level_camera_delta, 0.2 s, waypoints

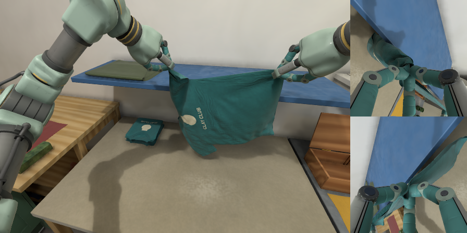R 282 133 433, -15 62 77, -16 76 -63, 0, tips 0 -10 144, 5 4 141, -6 5 142. L -22 133 511, 51 62 60, 16 -76 63, 0, tips 0 10 144, 5 -5 142, -5 -1 141. Base. Head 14 32. Camera 618, 0 53 85, 100 0 0

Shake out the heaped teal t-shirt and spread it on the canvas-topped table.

R498591489491500502512t500519488i480488484m520487484 L497590490491500502514t500481488i479514482m520510484 B500500500
